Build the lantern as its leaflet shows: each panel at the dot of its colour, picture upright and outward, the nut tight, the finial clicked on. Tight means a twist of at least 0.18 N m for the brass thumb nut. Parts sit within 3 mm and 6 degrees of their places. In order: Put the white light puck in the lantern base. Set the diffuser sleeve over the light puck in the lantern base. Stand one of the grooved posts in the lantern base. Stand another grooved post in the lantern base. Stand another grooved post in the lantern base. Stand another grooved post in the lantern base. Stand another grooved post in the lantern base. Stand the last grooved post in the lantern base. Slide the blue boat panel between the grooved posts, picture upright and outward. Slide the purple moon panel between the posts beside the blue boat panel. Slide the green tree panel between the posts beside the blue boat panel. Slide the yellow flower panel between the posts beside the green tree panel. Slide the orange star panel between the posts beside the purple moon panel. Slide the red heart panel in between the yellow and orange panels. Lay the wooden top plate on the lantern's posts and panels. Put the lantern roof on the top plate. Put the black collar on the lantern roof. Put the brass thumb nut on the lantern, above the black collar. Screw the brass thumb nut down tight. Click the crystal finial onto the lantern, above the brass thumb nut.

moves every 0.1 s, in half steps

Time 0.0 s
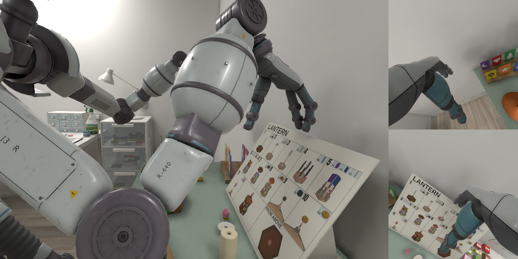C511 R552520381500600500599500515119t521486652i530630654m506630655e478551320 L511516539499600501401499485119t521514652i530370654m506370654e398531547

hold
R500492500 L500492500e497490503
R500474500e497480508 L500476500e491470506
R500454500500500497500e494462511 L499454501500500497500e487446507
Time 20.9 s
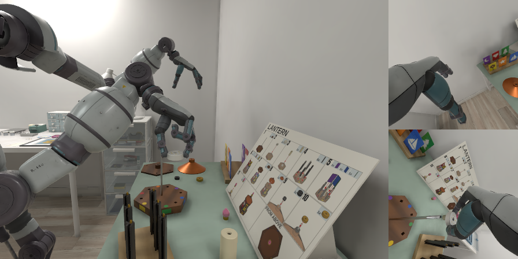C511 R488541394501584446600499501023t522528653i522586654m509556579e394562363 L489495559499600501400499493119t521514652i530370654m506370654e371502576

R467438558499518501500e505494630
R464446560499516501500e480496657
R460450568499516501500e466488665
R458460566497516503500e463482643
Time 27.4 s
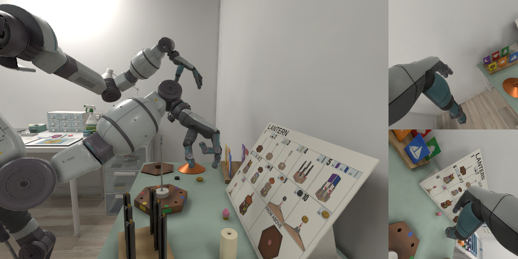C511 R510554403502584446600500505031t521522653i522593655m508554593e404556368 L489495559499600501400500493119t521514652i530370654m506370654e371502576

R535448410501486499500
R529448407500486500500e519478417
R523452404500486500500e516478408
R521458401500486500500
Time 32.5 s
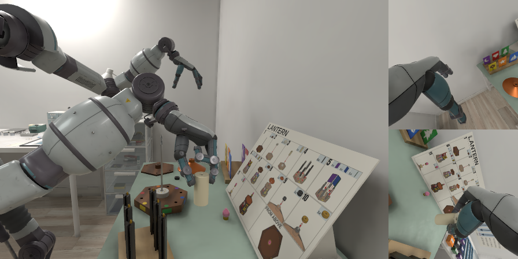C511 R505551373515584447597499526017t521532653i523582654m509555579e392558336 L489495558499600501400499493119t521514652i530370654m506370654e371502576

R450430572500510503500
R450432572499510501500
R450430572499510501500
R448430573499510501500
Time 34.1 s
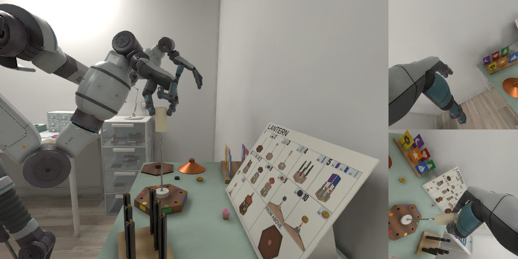C511 R476516414505584446600499509017t522532653i523582654m509556579e392557402 L489494558499600501400499493119t521514652i530370654m506370654e371502576

hold
R500506503499500499500e502504490
R500514503e497508477
R500516500499498499500e499508476
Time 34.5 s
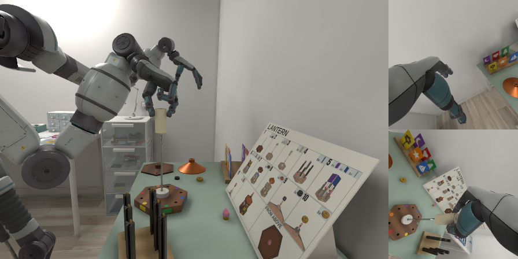C511 R475518414505583445600499509017t522532653i523582654m509556579e392558400 L489495559499600501400499493119t521514652i530370654m506370654e371502576

R500510500e500504480
R500514500e500506483
R500514500e500506483
Re499504487
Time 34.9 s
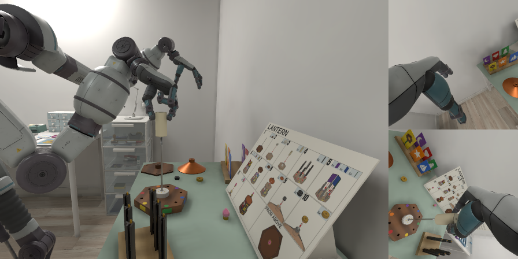C511 R475521414506583444600499509017t522532653i523582654m509556578e392559395 L489495559499600501400499493119t521514652i530370654m506370654e371502576

R500504500
hold
hold
R500524500e500508472
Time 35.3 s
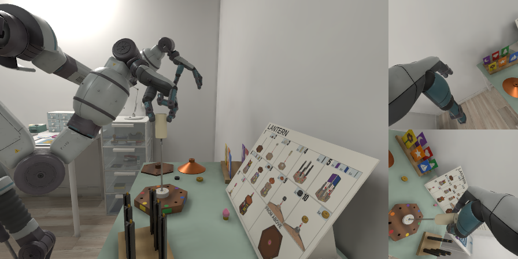C511 R475521414506583444600499510017t522532653i523582654m509556578e392559395 L489495558499600501400499493119t521514652i530370654m506370654e371502576

R500548500e498514441
R501568499e496518422
R501570499e485518436
R499576499e465522459
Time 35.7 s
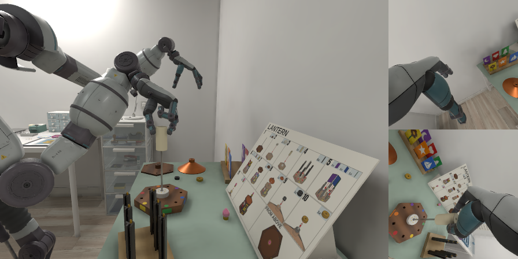C511 R475534414506583444600499510017t522532653i523582654m509556578e390563382 L489495558499600501400499493119t521514652i530370654m506370654e371502576

R499576501e455524474
R500574503e455522480
R499576501e459518476
R499574501e471514464
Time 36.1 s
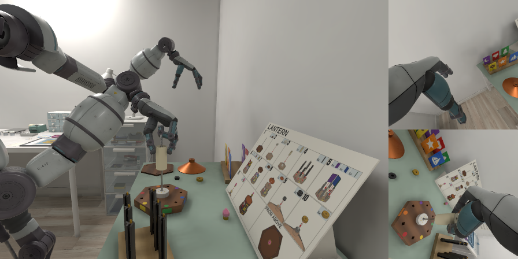C511 R475547414506583444600499509017t521532653i523582654m509556578e381567376 L489495558499600501400499493119t521514652i530370654m506370654e371502576

R500572503e473512464
R499566501
R500556503
R499542501
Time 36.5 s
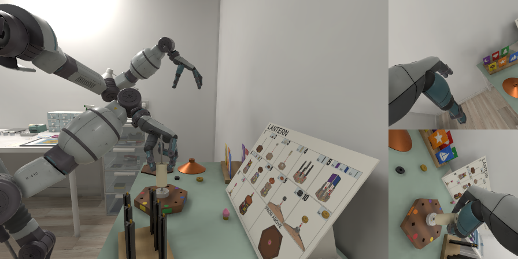C511 R475562414506583444600500509017t521532653i523582654m509556578e376569371 L489495558499600501400499493119t521514652i530370654m506370654e371502576

R499528501
R500512503
hold
R500500503500500500500
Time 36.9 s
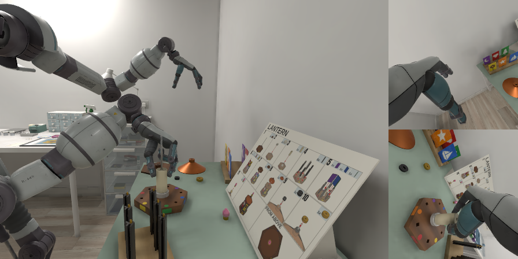C511 R475567414506583444600499509017t521532653i523583654m509556578e374570370 L489494558499600501400499493119t521514652i530370654m506370654e371502576

hold
Rt502511498i502489498
Rt501504499i501496499
Rt500499500i500501500
R500500500
R500500500
Rt501499500i500501500
Rt501497500i500503500
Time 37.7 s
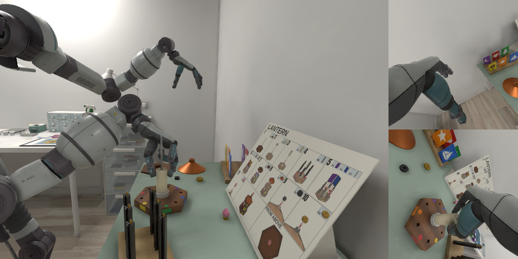C511 R475567414506583444600499510021t520530653i523585655m509556578e374570370 L489495559499600501400499493119t521514652i530370654m506370654e371502576

Rt501493500i499507500m500499504
Rt501492500i499508500m500498509
Rm500498509
Rm500499508
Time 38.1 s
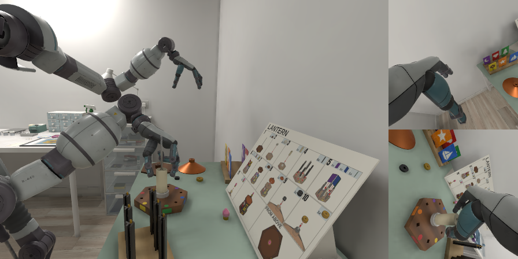C511 R475567414506583444600499509031t521522653i522593655m509554588e374570370 L489495558499600501400499493119t521514652i530370654m506370654e371502576

Rm500500505
R500496503
R498480513m500501503
R497458525m500501503
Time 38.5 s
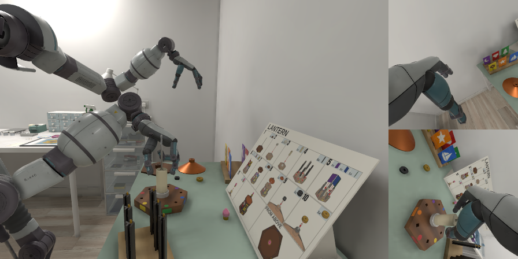C511 R475564416506583444600499509032t522521653i522594655m509554592e375570372 L489495558499600501400499493119t521514652i530370654m506370654e371502576

R495434532500498500500m500500501
R495426530500496500500e539484531
R498450518e528488517
hold
